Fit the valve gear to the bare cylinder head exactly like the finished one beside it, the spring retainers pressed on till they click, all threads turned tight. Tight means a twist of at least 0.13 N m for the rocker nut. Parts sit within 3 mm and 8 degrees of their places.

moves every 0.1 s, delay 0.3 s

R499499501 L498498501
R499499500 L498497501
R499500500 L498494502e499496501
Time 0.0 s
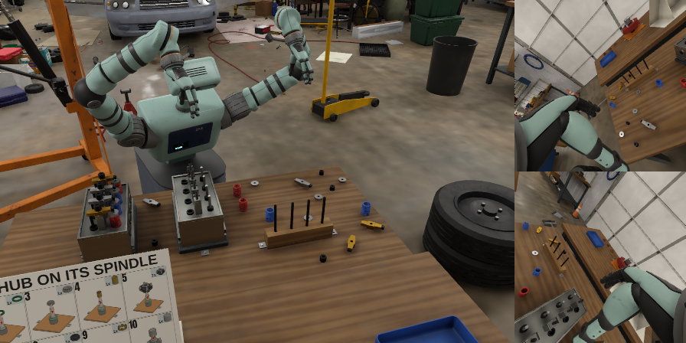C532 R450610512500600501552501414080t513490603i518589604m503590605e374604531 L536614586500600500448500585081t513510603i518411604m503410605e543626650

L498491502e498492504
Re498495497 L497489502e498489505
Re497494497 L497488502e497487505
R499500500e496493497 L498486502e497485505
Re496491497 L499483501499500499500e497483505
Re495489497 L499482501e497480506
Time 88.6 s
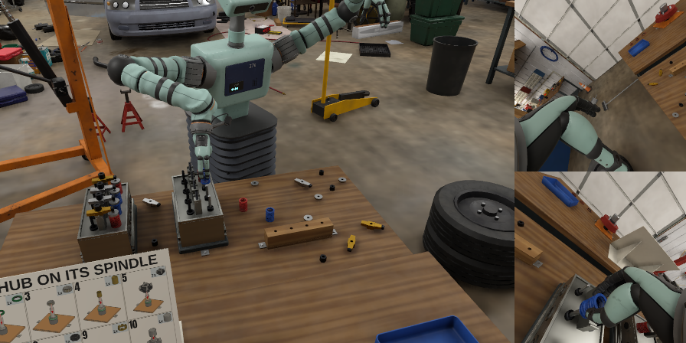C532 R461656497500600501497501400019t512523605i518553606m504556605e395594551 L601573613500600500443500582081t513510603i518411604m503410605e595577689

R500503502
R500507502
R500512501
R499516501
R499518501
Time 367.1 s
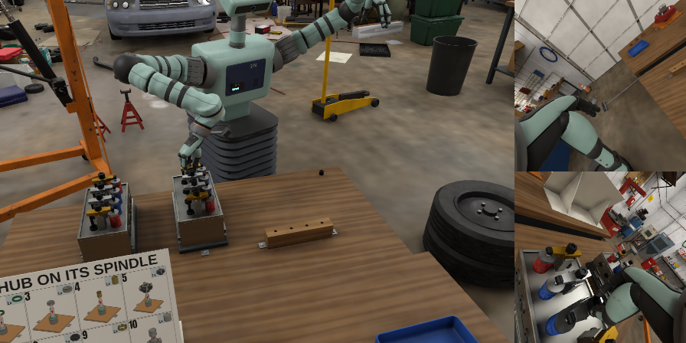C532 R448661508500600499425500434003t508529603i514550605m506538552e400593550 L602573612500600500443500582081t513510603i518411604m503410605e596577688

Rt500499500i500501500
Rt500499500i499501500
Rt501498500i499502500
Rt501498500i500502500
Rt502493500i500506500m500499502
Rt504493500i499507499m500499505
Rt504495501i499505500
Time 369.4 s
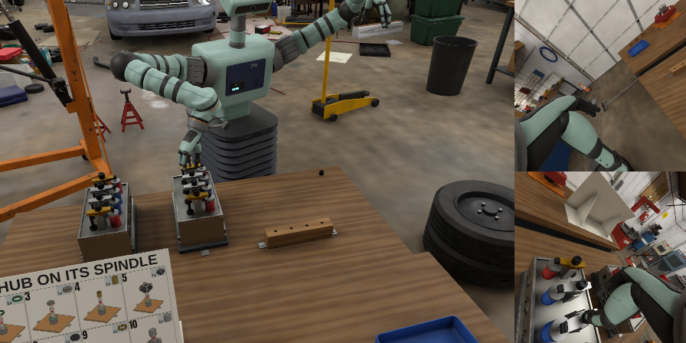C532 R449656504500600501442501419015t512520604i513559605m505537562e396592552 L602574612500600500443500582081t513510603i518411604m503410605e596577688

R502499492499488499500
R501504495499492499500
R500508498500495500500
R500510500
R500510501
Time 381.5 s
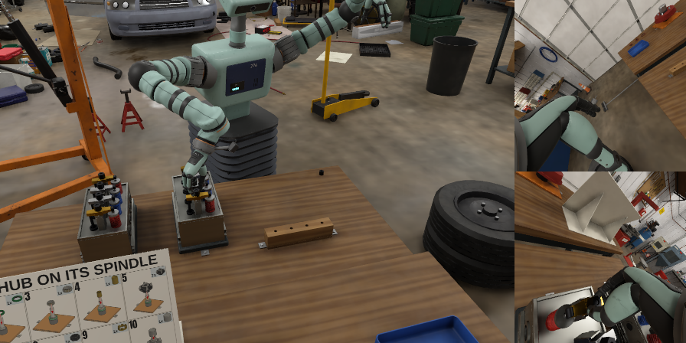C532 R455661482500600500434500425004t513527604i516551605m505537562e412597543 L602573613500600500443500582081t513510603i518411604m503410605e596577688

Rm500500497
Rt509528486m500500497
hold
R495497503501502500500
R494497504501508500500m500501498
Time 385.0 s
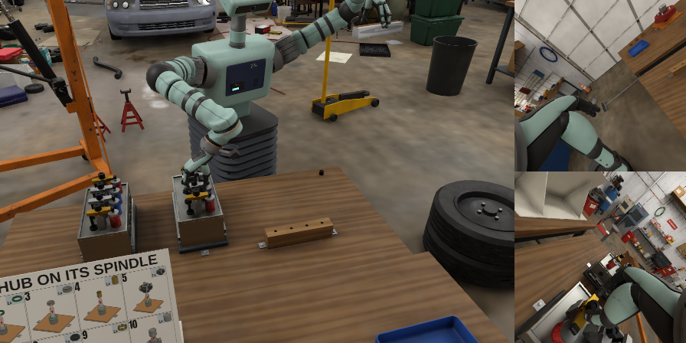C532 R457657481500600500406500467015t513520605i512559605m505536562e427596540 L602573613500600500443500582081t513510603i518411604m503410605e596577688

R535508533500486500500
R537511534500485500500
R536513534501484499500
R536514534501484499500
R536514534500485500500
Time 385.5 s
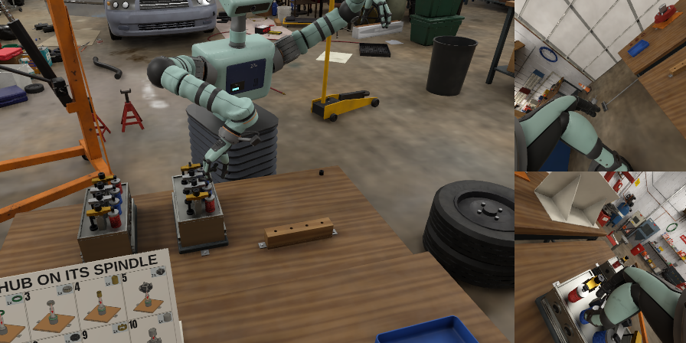C532 R471657494500600500414499448015t513520605i512559605m505536562e428593541 L602573613500600500443500582081t513510603i518411604m503410605e596577688

R535514533500485500500
R535514533501485499500e524512498
R535514533501485499500
R535514533500485500500
R535514534500484500500
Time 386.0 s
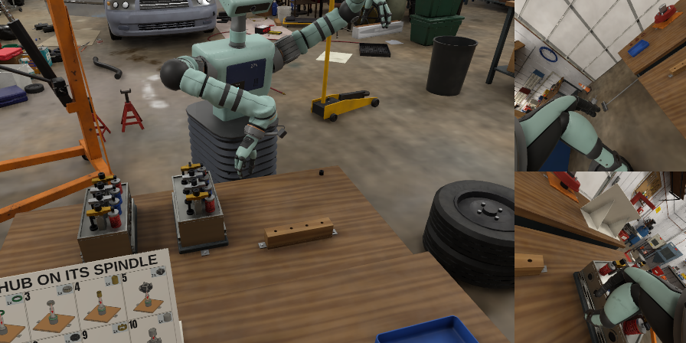C532 R492665512499600499434499425015t513520605i512559605m505536562e439595540 L602574613500600500443500582081t513510603i518411604m503410605e596577688

R535514533501484499500
R535514533501485499500
R535514533500485499500
R535514533500485499500e533516510
R535514533500485500500e533512513
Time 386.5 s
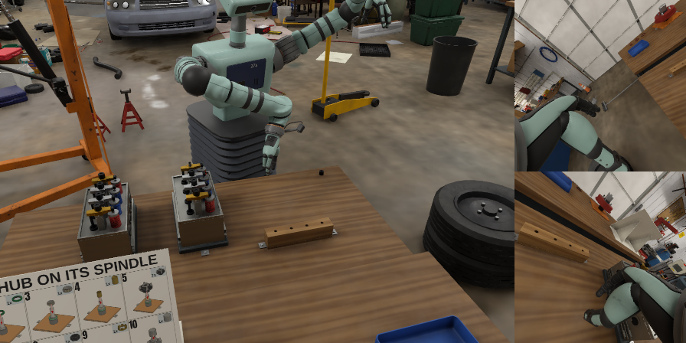C532 R512674530500600500459500409015t513520605i512559605m505536562e454600541 L603574613500600500443500582081t513510603i518411604m503410605e596577688

R535514533500484500500e535508517
R535513533500484499500
R535513533501485499500
R535514533501485499500e530512521
R534515532500485499500e529510524
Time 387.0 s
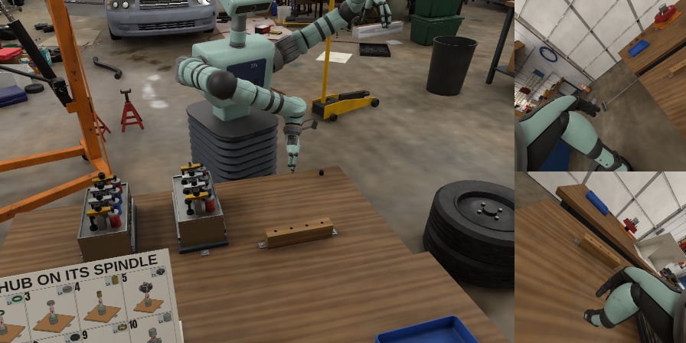C532 R533683548499600500487499401015t513520605i512559605m505536562e473606548 L603574613500600500443500582081t513510603i518411604m503410605e596577688

R533515531500485499500
R529515528500487499500
R524513523500489499500
R518509516500491499500
R511506510500494499500
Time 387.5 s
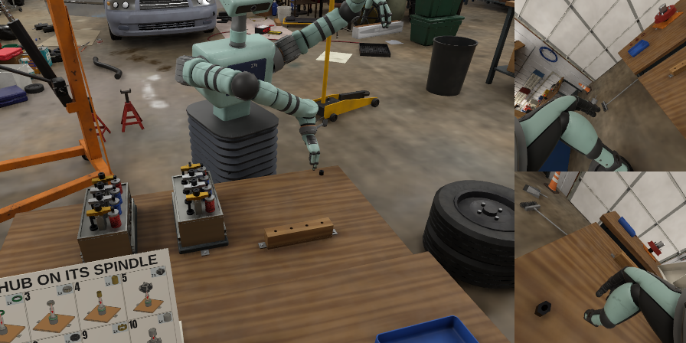C532 R552691566499600500516500401015t513520605i512559605m505536562e490612561 L603573613500600500443500582081t513510603i518411604m503410605e596577688

R505503506
hold
R499499500
hold
R499498500
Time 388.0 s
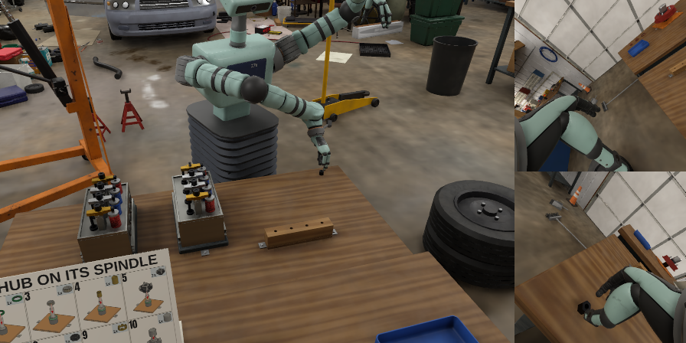C532 R562697575499600500529500404015t513520605i512559605m505536562e496617568 L603574613500600500443500582081t513510603i518411604m503410605e596577688

hold
hold
R498498499
hold
hold
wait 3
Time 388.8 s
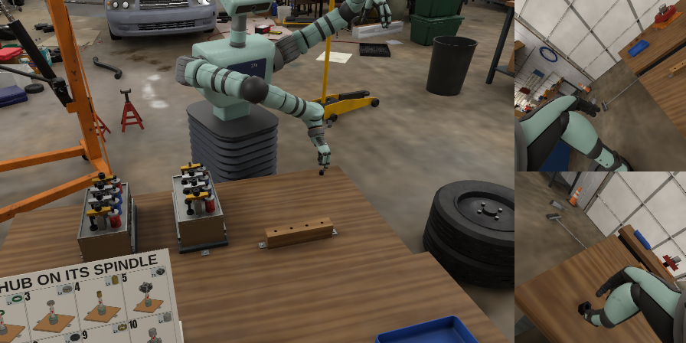C532 R562697574500600500529500404015t513520605i512559605m505536562e496617567 L603574613500600500443500582081t513510603i518411604m503410605e596577688

hold
R498506501500499500500
R498513501500498500500
R498513501
R498510500t500504500i500497500
R498505500t500506500i500494500
R499501501
R499500501t500505500i501494500
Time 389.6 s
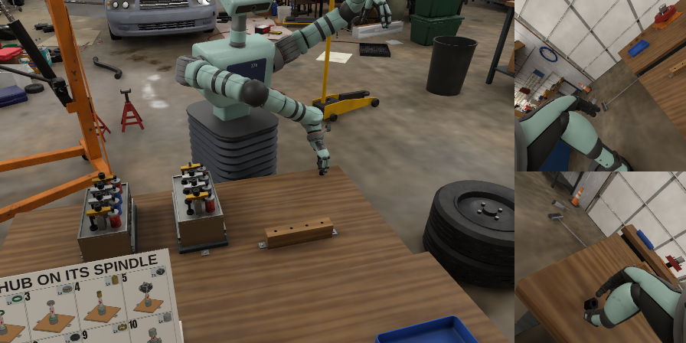C532 R562702575500600500531500405015t513520605i512559605m505536562e496621568 L603574613500600500443500582081t513510603i518411604m503410605e596577688

Rt500505500i501494500
Rt500503500
Rt500504498i500496498
Rt501509497i501492497m500500498
Rt501512496i501490496m500500497
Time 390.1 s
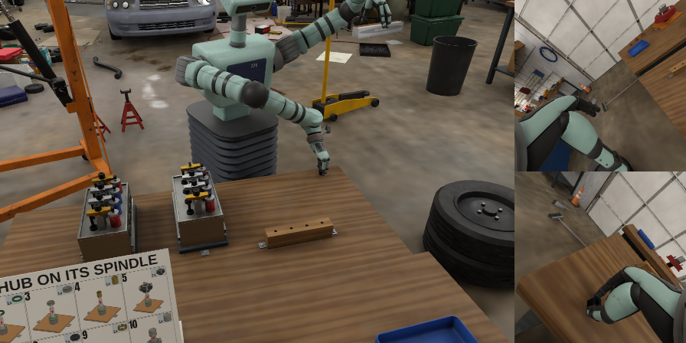C532 R562704575500600500531500405006t513526605i513553606m505536562e496622568 L603574613500600500443500582081t513510603i518411604m503410605e596577688

hold
R498499500i502489497m500500497
Rm500500497
hold
hold
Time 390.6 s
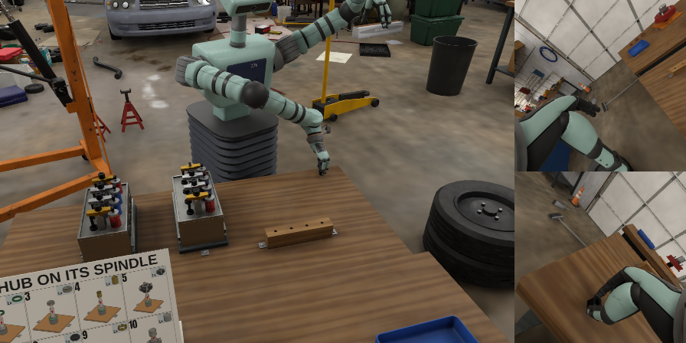C532 R562704575500600500531500405004t513527604i513552605m505536560e496622568 L603574613500600500443500582081t513510603i518411604m503410605e596577688

R497489499m500500497
R493479498500501499500
R482474493500504499500
R471473487500506500500m500501498e483478479
R462474483500507501500e476477475
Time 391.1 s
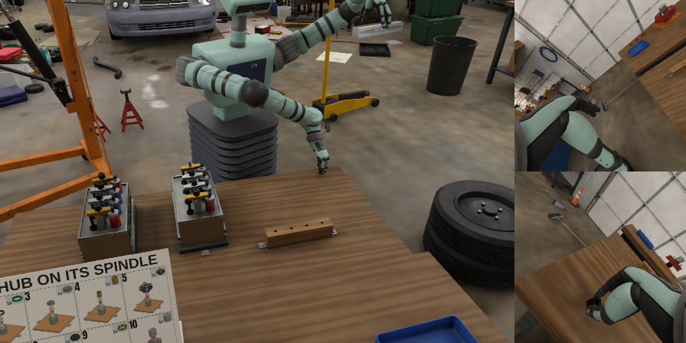C532 R561701574500600500531500405004t513527604i513551606m505537556e496621568 L603574613500600500443500582081t513510603i518411604m503410605e596577688

R457476481500509501500
R455478479501510500500
R454480479500510501500
R453481479500510501500
R453481479500510501500
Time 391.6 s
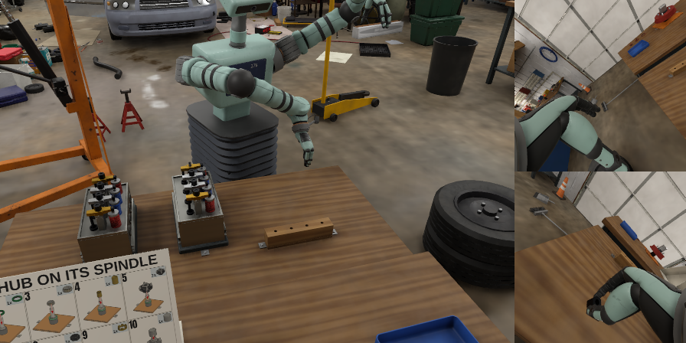C532 R543688566501600500518500402005t513527604i513551606m506538553e485608557 L602574613500600500443500582081t513510603i518411604m503410605e596577688

R453482479500510501500e462485484
R453482479500510501500e458485485
R452482478500510501500e457484489
R452481478500510501500e455486491
R453481479500510501500
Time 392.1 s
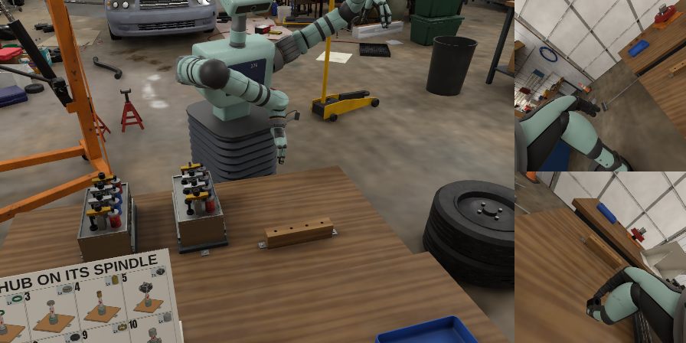C532 R518678555501600500500500400005t513527604i513551606m506538553e466597546 L603574613500600500443500582081t513510603i518411604m503410605e596577688

R453482479500510501500
R453482479500510501500
R453482479500510501500
R453482479500510501500
R453481479500509501500
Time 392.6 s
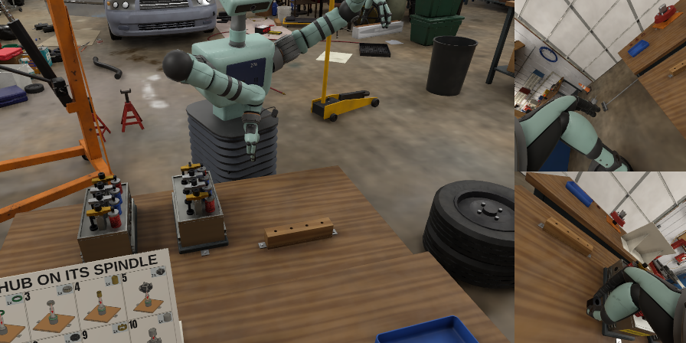C532 R493669543501600500482500402005t513527604i513551606m506538553e439588542 L602574613500600500443500582081t513510603i518411604m503410605e596577689

R453481479500509501500
R453482479499510501500
R453483479499510501500t502511497
R455485479500510500500
R461490482500509500500
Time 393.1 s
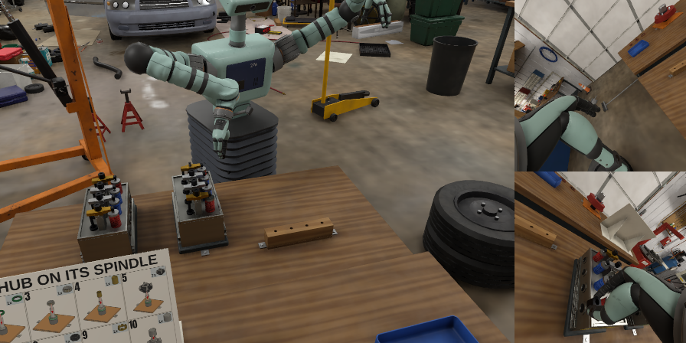C532 R468659531501600501465501407005t513527604i513551606m506538553e410584548 L602573613500600500443500582081t513510603i518411604m503410605e596577689

R468495486499507501500
R478501491499504501500
R487504495500502501500
hold
R499499500
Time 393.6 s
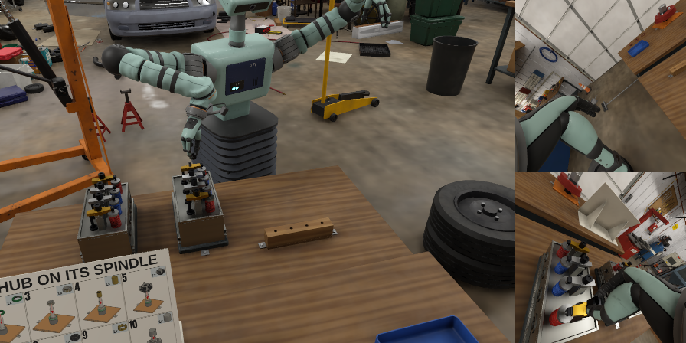C532 R447654522501600500450500413005t514527604i513551606m506538553e389589559 L602573613500600500443500582081t513510603i518411604m503410605e596577689

hold
hold
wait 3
R500498501
hold
hold
